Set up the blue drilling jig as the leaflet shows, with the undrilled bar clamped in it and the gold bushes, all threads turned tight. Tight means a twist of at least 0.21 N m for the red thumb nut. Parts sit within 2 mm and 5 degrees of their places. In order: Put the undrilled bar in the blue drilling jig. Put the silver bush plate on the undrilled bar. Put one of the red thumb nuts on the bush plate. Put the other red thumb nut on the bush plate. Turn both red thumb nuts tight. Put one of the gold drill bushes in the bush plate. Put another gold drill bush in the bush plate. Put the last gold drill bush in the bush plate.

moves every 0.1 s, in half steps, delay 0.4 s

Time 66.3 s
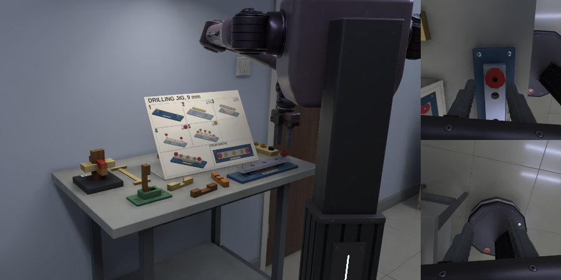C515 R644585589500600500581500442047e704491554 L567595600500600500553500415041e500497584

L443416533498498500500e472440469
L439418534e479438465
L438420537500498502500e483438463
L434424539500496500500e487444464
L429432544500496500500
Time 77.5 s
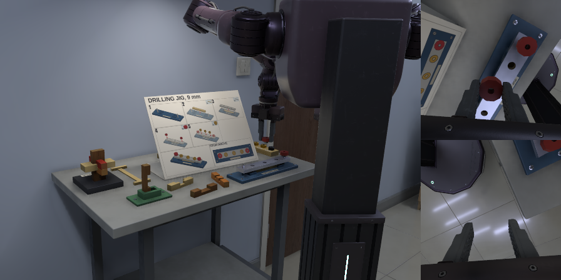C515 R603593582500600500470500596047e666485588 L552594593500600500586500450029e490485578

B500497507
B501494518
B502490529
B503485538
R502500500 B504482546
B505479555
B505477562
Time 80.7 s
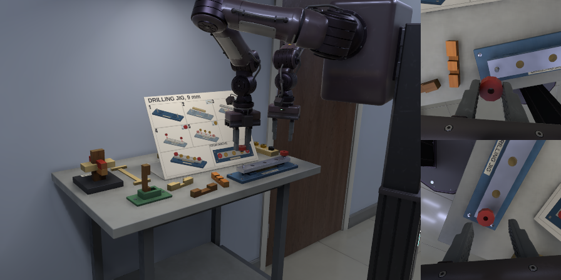C515 R567593597500600500406500535047e601485650 L527594563500600500593500537029e501485506

R508544500500502502500 L507538503
R506534497 L504522499
R502518498 L502514498
L502512498
L502508498
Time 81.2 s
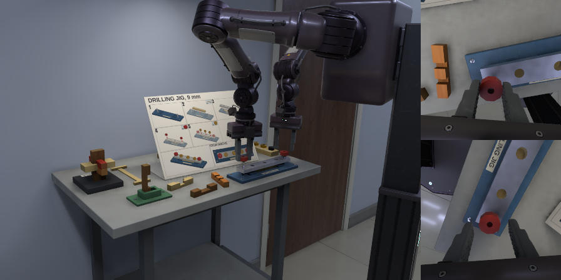C515 R570605598500600500407500538047e600493650 L529605565500600500593500537029e501493511

L502502500
R502498498500500500478
hold
hold
hold
R502500500
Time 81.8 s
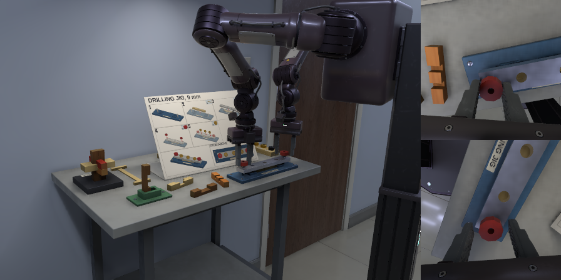C515 R570608598500600500407500538047e599494650 L529608565500600500593500537029e501495512

R502500500
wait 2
L502502500500544500500
L502502500500588500500e500500502
L502502500500604500500
R502500500500508500500 L502502500500604500500e500504502
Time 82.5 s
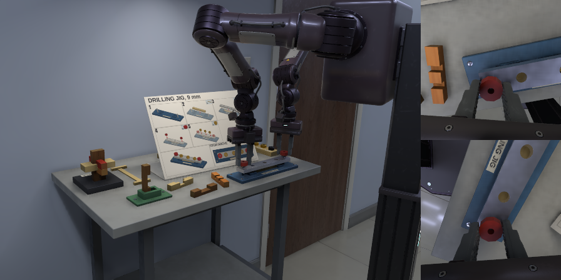C515 R570608598500600500407500538030e599494650 L529608565500600500593500537029e501495512

R502500500500546500500 L502502500500604500500
R502500500502586500500 L502502500500606500500e500504502
R502500500500604500500 L502502500500606500500e500504502
R502500500500606500500 L502502500500604500500e500504502
R502500500500606500500 L502502500500606500500e500504502
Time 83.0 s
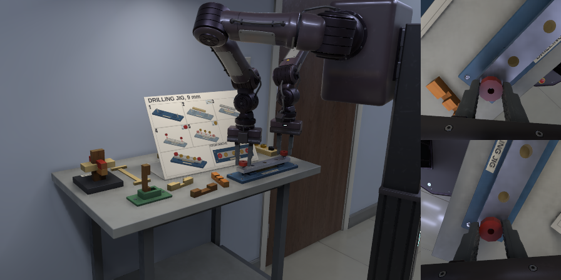C515 R570608598500600500410500544030e600496651 L529608565500600500591500459029e501494512

R502500500500606500500 L502502500500606500500e500504502
R502500500500608500500 L502502500500606500500e500504502
R502500500500608500500 L502502500500606500500e500504502
R502500500500606500500 L502502500500604500500e500502502
R502500500500606500500 L502502498500604500500e500502502
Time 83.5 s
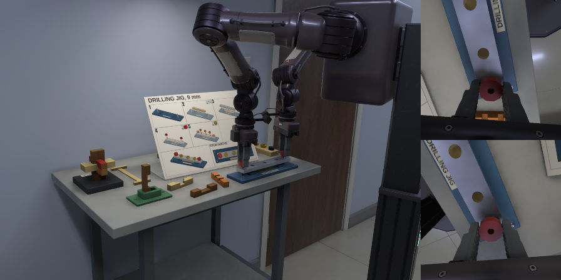C515 R570608598500600500486500599030e603502653 L529608565500600500515500401029e501494512

R502500500500608500500 L502502498500606500500e500504502
R502500500500608500500 L502502498500606500500e500504502
R502500500500606500500 L502502498500604500500e500500502
R502500500500606500500 L502502498500606500500e500508500
R502500500500608500500 L502502498500606500500
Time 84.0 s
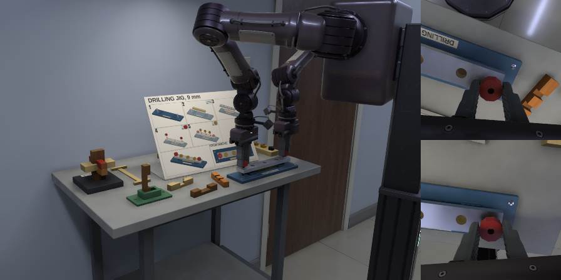C515 R570608598500600500577500564030e607508654 L529608565500600500426500433029e501494512

R502500500500608500500e508514500 L502502498500604500500e501502504
R502500500500606500500e504506499 L502502498500606500500e502504500
R502500500500606500500e498494500 L502502498500606500500e500506500
R502500500500608500500 L502502498500606500500e500502502
R502500500500608500500e502504500 L500502498500606500500e500504502
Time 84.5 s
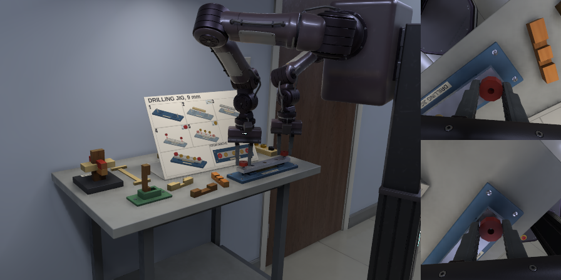C515 R570608598500600500595500468030e609513654 L529608565500600500403500525029e501494513

R502500500500608500500e496494501 L500502498500604500500e498502502
R502500500500604500511 L500502498500602500511
R502500500500592500500e504506501 L500502498500592500500
R502500500500578500500 L500502500500578500500
R502500500500566500500 L502502500500566500500e516460531
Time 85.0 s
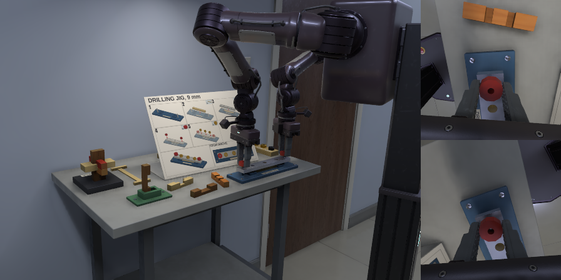C515 R570608598500600500522500403030e609512654 L529608565500600500468500595029e501494513

R500500498500540500500 L502500498500540500500e519460535
R502498498500514500500
L502498498500502500500
hold
hold
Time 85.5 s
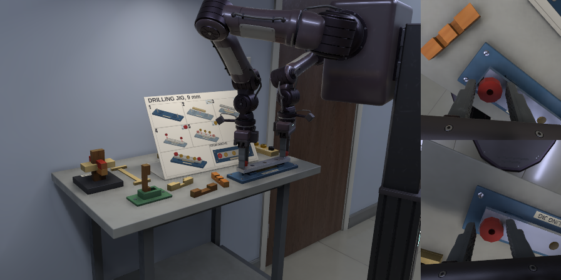C515 R570608598500600500449500414041e610515654 L529609565500600500541500591040e505486519

hold
hold
R502500498500454502500 L502498498500460500500
R502500498500410502500 L502498498500418500500
R502498498500394500500e487480498 L502500498500404500500
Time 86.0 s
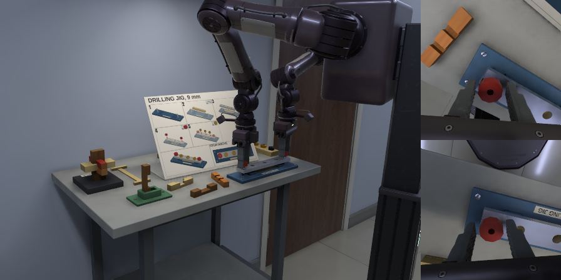C515 R570608598500600500447500415041e610515654 L529609565500600499543500590040e505486519

R502498498500392500500 L500500498500406500500e486546472
R500498498500392500500 L500500498500406502500
R502498498500392500500e487480496 L502498498500404502500
R502498498500392500500 L502498498500404500500
R502500500500392500500 L502500498500404500500
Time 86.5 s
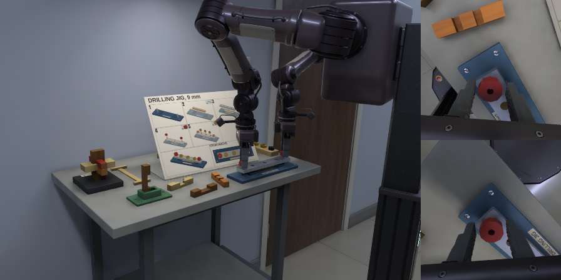C515 R570608598500600500519500402041e609511654 L529609565500600500478501598040e502493514

R502500500500392500500e487478496 L502500500500404502500
R502498498500392502500 L502498500500404502500
R500498498500392502500 L500498498500406500500
R502500498500392500500e485478495 L502500498500406500500
R502498500502394500500 L502500498500404500500
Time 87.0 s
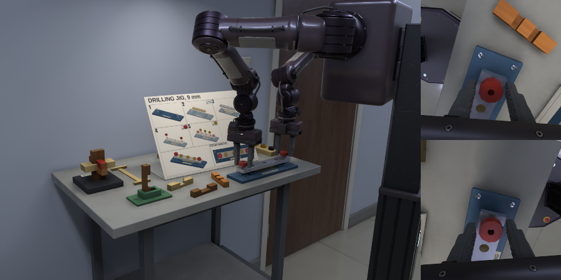C515 R570608598501600499594499465041e606506653 L529609565500600500409500542040e500500509

R502498498500394500500 L502498500500404500500e501516496
R502498498500392500500 L502498500500404500500
R500500500500392500500 L502498500500404502500e501516496
R502500500500392500500 L502500498500404502500
R502498500500392500500 L502498498500406500500
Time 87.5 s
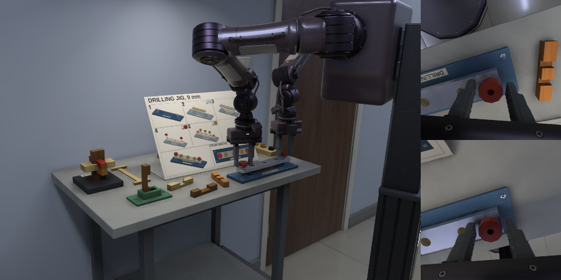C515 R570608598501600500579500562041e602500652 L529608565501600500411500454040e500506506

R502498498500392500500e498494498 L502498498500406500500
R502498498500392500500 L502498500500404500500e501514496
R502500500500394500500e505504503 L502500500500404500500e500504498
R502500500500394500500e507506505 L502500500500404500500
R502500500500392500500e507508505 L502500500500404500500e501498506
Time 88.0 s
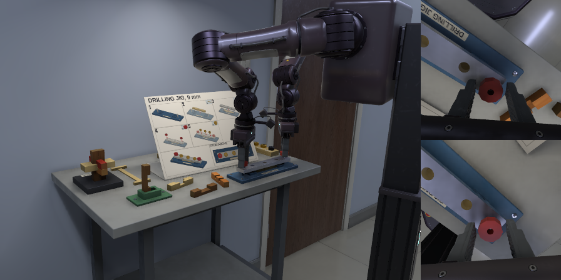C515 R570608598500600500487500599041e599495650 L529608565500600500481500402040e500512503

R502498500500392500500 L502498498500404500500e501496506
R502498500500392500500e502502502 L502496498500406500500e501498504
R502498498500392500500 L502498498500406500500e499492504
R502500498500392500500 L502500500500404500500
R500500498500394500484 L502498500500406500484e502510500
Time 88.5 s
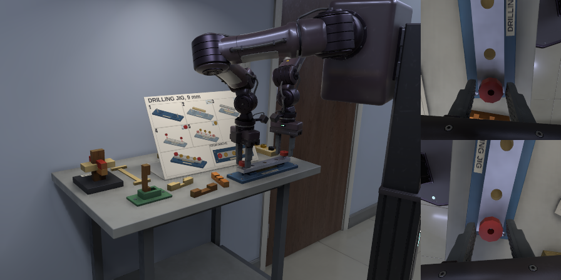C515 R570608598500600500409500541041e599495650 L529608565500600500566500425040e500512503

R502498498500410500500 L502498498500422500500e501498504
R502498500500430500500 L500498498500442500500e499488506
R502500500500460500500 L502500500500468500500
hold
R502498500 L502498500500498500500
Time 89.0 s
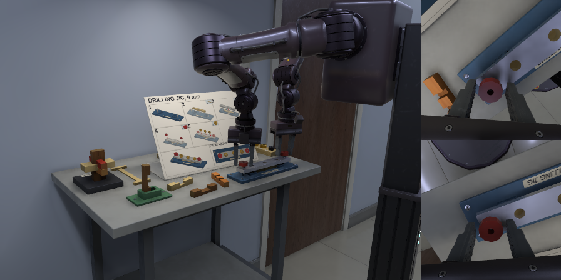C515 R570608598500600500415500448041e597491648 L529608565500600500600500501040e500512503

hold
hold
hold
R502498500500544500500
R502498500500590500500
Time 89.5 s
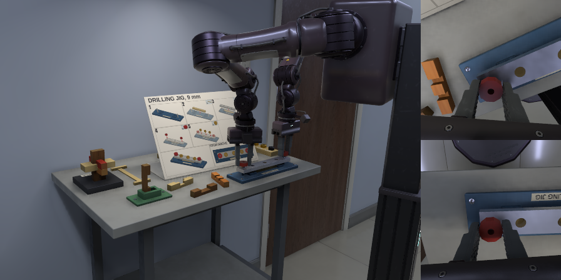C515 R570608598500600500425500434030e596490648 L529608565500600500599500516030e500511503

R502498500500604500500
R502498500500604500500 L502498500500508500500
R502498500500604500500 L502498500500544500500
R502498500500606500500 L502500500500584500500
R502498500500606500500 L502500500500602500500e498476513
R502498500500606500500 L502500500500604500500
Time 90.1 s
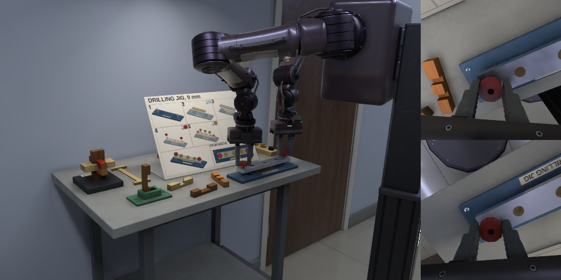C515 R570608598500600500400500490030e600496650 L529608565500600500599500515030e500511503

R502498500500606500500 L502500500500606500500
R502498500500604500500 L502500500500606500500
R502498500500604500500e509516504 L502500500500604500500e503474518
R502498500500604500500 L502500500500604500500
R502498500500606500500 L502500500500604500500
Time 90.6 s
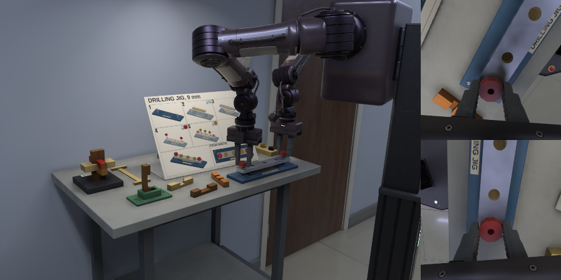C515 R570608598500600500439500579030e604503653 L529608565500600500578500438030e500506506

R502498500500606500500 L502500500500604500500
R502498500500604500500e509514502 L502500500500606500500e504472520
R502498500500604500500 L502500500500606500500
R502498500500606500500 L502500500500604500500
R502498500500606500500 L502500498500604500500e500494502
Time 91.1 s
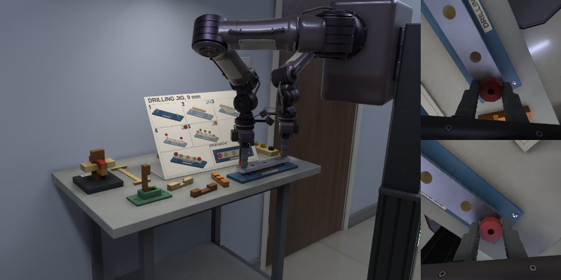C515 R570608598500600500533500594030e607509653 L529608565500600500490500400030e500499510

R502498500500606500500 L502500498500604500500
R502498500500606500500e500500500 L502500498500604500500e498502502
R502498500500604500500e494490499 L502500498500604500500e498504500
R502498500500604500500 L502500498500606500500e500504500
R502498500500606500500e502504500 L502500498500606500500e499500504
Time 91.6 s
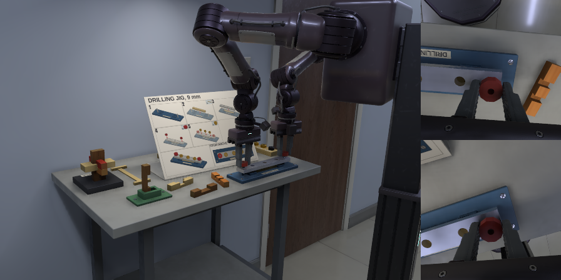C515 R570608598500600500597500523030e610514654 L529608565500600500411500454030e501494513

R502498500500606500500e496494499 L502500498500604500500e498504500
R502498500500606500500 L502500498500604500500e500502502
R502498500500604500500 L502500498500604500500e500506500
R502498500500604500500e496494499 L502500498500606500500
R502498500500606500511 L500500498500606500511
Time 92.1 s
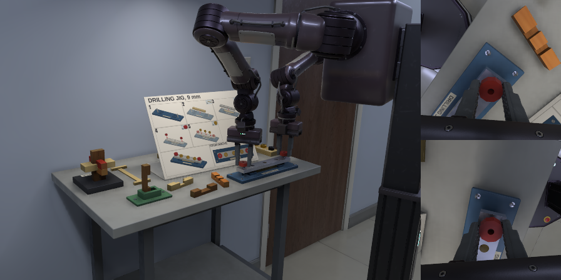C515 R570608598500600499572500431030e609513654 L529608565500600500413500550030e501495513

R502498500500606500500e504504501 L500500498500604500500
R502498500500598500500 L500500498500596500500
R502498500500560500500 L500500500500560500500
R502500498500520500500 L500500500500522500500
hold
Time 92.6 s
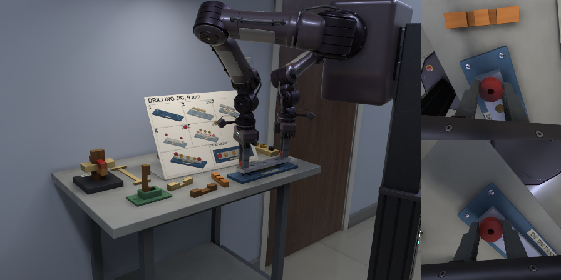C515 R570608598500600500480499402030e610514654 L529608565500600500495500600030e502491515

R502500498500500500500 L502498498
R502498498
hold
hold
hold
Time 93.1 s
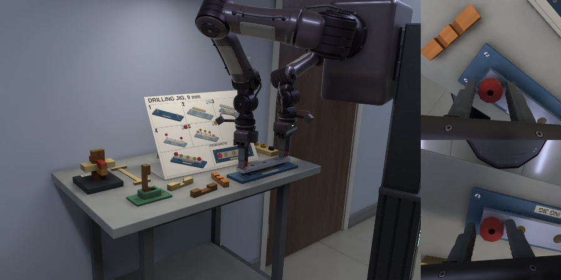C515 R570609598500600500446500416041e611515654 L529609565500600500531500595041e503489517

R502500498500454500500 L502498500500456500500
R502500498500410500500e487482498 L502498498500412500500
R500498498500396500500 L499500496500398500500
R500498498500394500500 L502500498500398500500
R502498498502394500500 L502498498500398500500
R502498498500394500500e485478497 L502498498500398500500
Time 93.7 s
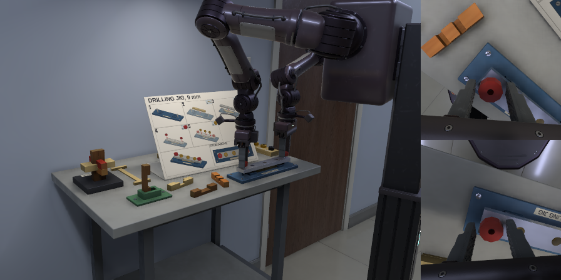C515 R570609598500600499468499405041e610513654 L529608565500600500509500600041e502491515

R502498498500394500500 L500498500500396500500
R502498500500394502500 L502500500500396500500
R502500500500394500500e490478500 L502500498500398500500
R502498500500394500500 L502498498500398502500
R502498498500394500500 L502498500500396502500
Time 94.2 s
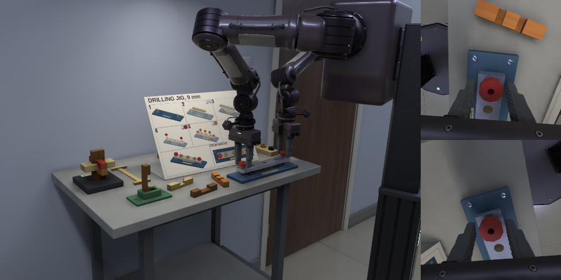C515 R570608598500600500563500422041e607508653 L529608565500600500423500563041e500499509

R502498498500394500500 L502500500500398500500e501520496
R502498500500394500500e485474495 L502500498500398500500
R502498498500394500500 L502498498500396500500
R502498498500396502500 L502498498500398500500
R502498498500394502500e486476492 L502498500500398500500
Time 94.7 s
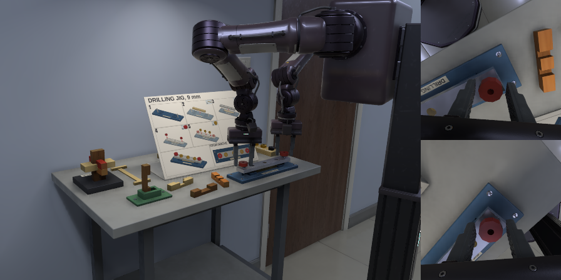C515 R570608598500600500599500511041e604503653 L529608565500600500404500471041e500506506

R502500500500394500500 L502498500500396500500
R500498500500394500500e493488495 L502500498500396500500e502506502
R500498500500394500500e498498498 L502500498500398500500e501494506
R502500500500394500500 L502498500500398500500
R502500500500394500500e502504502 L502498500500398500500e501498506
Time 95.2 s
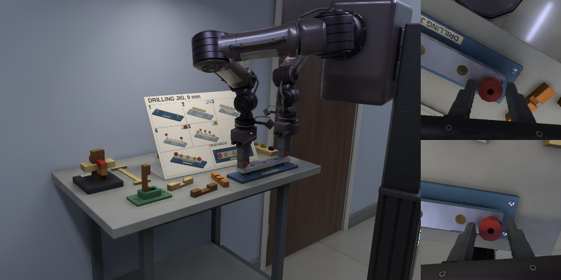C515 R570608598500600500543500590041e600496650 L529608565500600500471500404041e500513503

R502498498500394500500 L502498498500398500500
R502498500500396500500e504504501 L502498500500396500500e501500504
R502498500500394500500 L502500498500396500500e499492506
R504500499500394500500e498494498 L502498500500398500500
R502498498500394500500e502504502 L502498500500398500500e500502502
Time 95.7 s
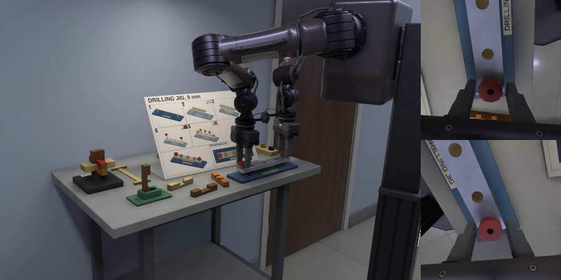C515 R570608598500600500447500585041e599495650 L529608565500600500563500422041e500512503

R502498498500394500500 L502500498500396500500e501498506
R502498500500396500484 L502498500500400500484
R500498500500412500500 L502498500500416500500
R502500498500432500500 L500500498500434500500
R502500498500462500500 L500498498500462500500
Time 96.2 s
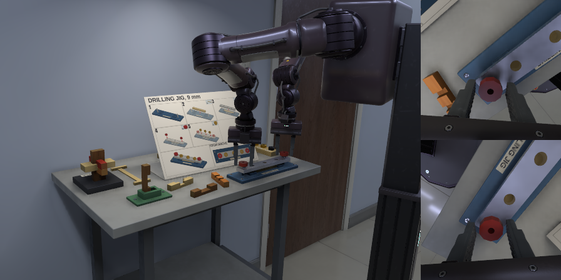C515 R570608598500600500400500500041e599495650 L529608565500600500600500510041e500512503

hold
R502498500
R502498500500500500500
hold
hold
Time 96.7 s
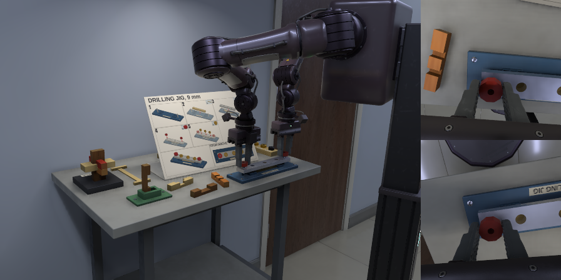C515 R570608598500600500418500442030e597491648 L529608565500600500577500564030e501515502

R502498500500544500500
R502498500500588500500 L502498498500508500500
R502498500500602500500 L502498498500546500500e497484505
R502498500500602500500 L502498498500586500500
R502498500500604500500 L502498498500604500500
R502498500500604500500 L502498498500606500500e498476511
R502498500500604500500 L502498498500606500500
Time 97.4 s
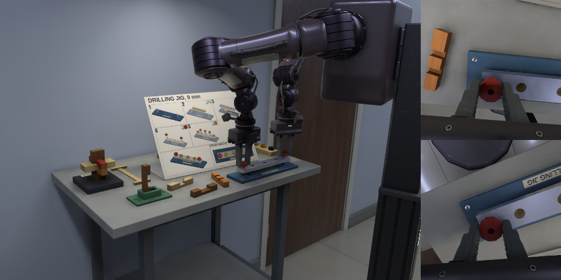C515 R570608598500600500402500481030e599495650 L529608565500600500581500559030e501513503

R502498500500602500500e511518506 L502498498500608500500
R502498500500602500500 L502498498500608500500
R502498500500604500500 L502498498500608500500e501476514
R502498500500604500500 L502498498500608500500
R502498500500604500500 L500498498500606500500e503474518
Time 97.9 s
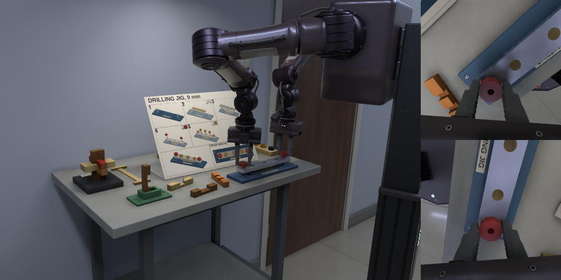C515 R570608598500600500430500571030e603502652 L529608565500600500594500466030e500508505

R502498500500604500500 L500498498500606500500
R502498500500602500500e509514502 L500498498500608500500
R502498500500602500500 L500498498500608502500e507470523
R502498500500604500500 L500498500500608502500
R502498500500604500500 L500498500500606500500
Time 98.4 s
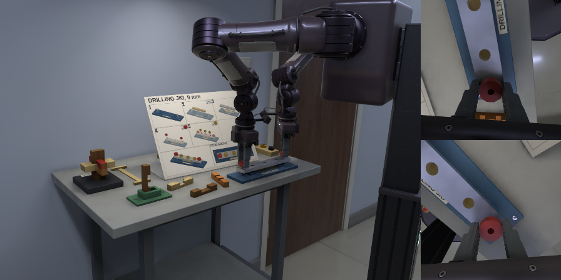C515 R570608598500600500520500598030e606508653 L529608565500600500520500402030e500501509

R502498500500604500500 L500498500500606500500e501490506
R502498500500602500500 L500498500500608502500e501498504
R502498500500602500500e500502500 L500498500500608500500e498502500
R502498500500604500500e496494501 L500498500500608500500
R502498500500604500500 L500498500500608500500e500498502
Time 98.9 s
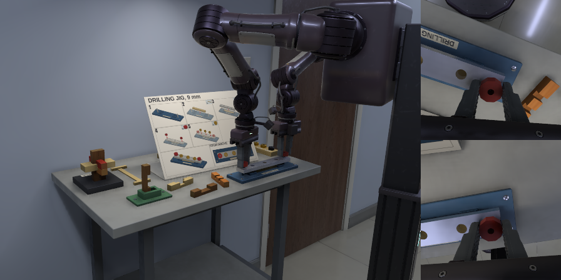C515 R570608598500600500593500538030e609513654 L529608565500600500427500432030e501495512

R502498500500604500500e502506500 L502498500500608500500e498504498
R502498500500604500500e496494501 L502498500500606500500e498504500
R502498500500602500500 L502498500500606500500e500508500
R502500500500602500500 L502498500500608500500
R502500500500604500500e496494499 L502498500500608500500e504486509
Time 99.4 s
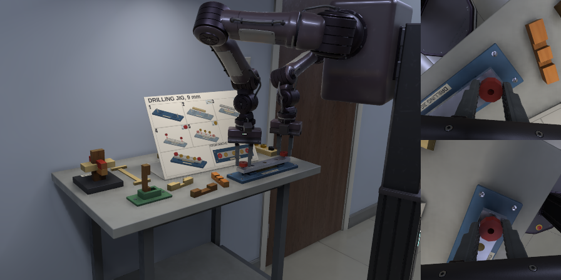C515 R570608598500600500583500444030e610514654 L529608565500600500404500527030e501494513

R502500500500604500511 L502498500500608500511
R502500500500602500500e502504500 L502498500500608498500
R502500500500596500500 L502498500500600500500
R502500500500560500500 L502498500500562500500
R502498500500522500500 L502498498500522500500
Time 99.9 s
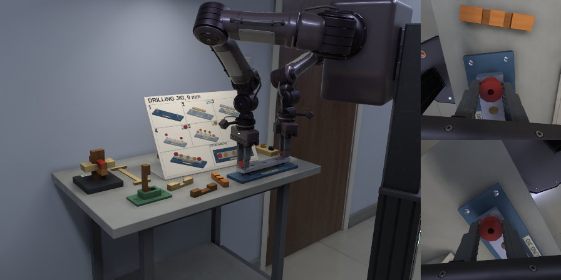C515 R570608598500600500499500400030e609513654 L529609565500600500473500596030e502492514

R502498498
hold
hold
hold
R502498498500458500500 L502500500500456500500
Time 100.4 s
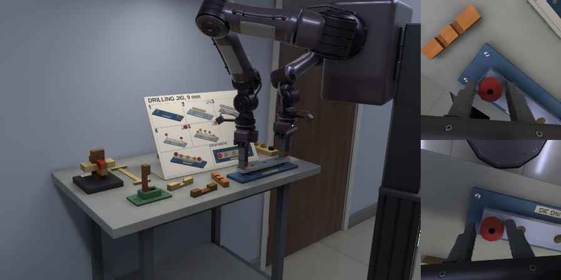C515 R570608598500600500446500416041e610515654 L529608565500600500531500595041e503488517

R502498498500416500500e490482500 L502500500500412500500
R500500498500402500500 L502500498500398500500
R500500498500400500500 L501498496500398500500
R502498498500402500500 L500498498500398500500
R502498498500402500500e487480498 L500498500500398500500
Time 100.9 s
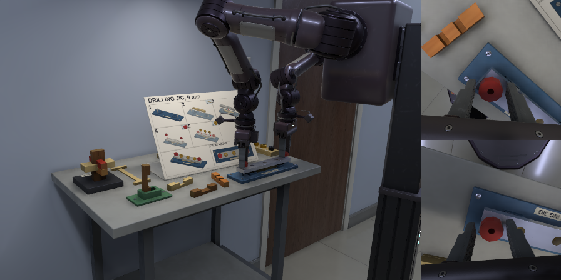C515 R570608598500600500465500406041e610513654 L529609565500600500509500600041e502491515

R502498498500402500500 L502500500500398500500
R502498500500400500500 L502500498500398500500e498524488
R502500500500400500500 L502500498500398500500
R502498500500402502500 L502498500500398502500
R502498498500402500500e485476497 L502498498500396502500
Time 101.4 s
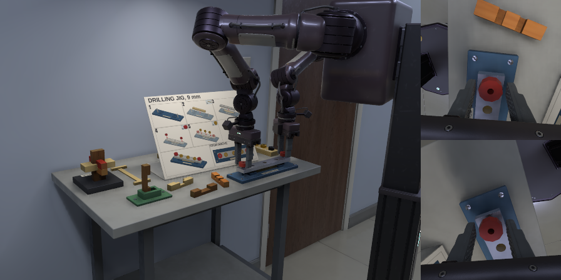C515 R570608598500600500555500417041e607509653 L529608565500600500422500563041e501499510

R502498498500402500500 L502498498500396500500
R502500498500402500500 L502500500500398500500
R502500498500400500500 L502500500500398500500e501518496
R502498500500402500500 L502498498500398500500
R502498500500402502500e484472493 L502498500500398500500
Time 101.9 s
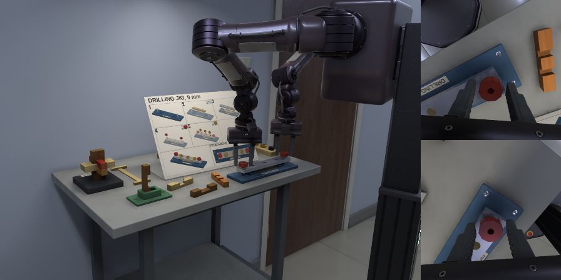C515 R570608598500600500600500496041e604503653 L529608565500600500404500471041e500506506

R502498500500402502500 L502500500500396500500
R502498500500402500500 L502500500500396500500
R502500498500402500500 L502498498500398500500e501498504
R500498498500402500500e500500500 L502498498498398500500
R502498500500402500500 L502498500500398500500e502506502
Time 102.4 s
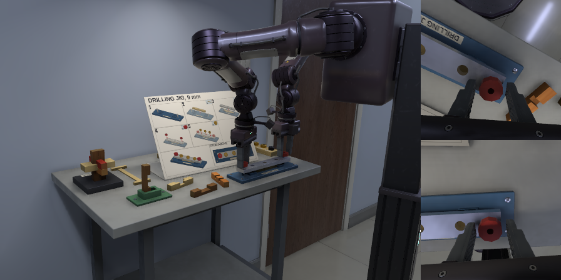C515 R570608598500600500562500578041e600497651 L529608565500600500471500404041e500512503

R502500500500402500500e502506502 L502500500500398500500e501498504
R502500500500400500500 L502498498500398500500
R502500500500400500500e498498498 L502498498500398500500e501500504
R500498498500402500500e502504502 L502500498500398500500e499492504
R502498498500404500484 L502498500500400500484
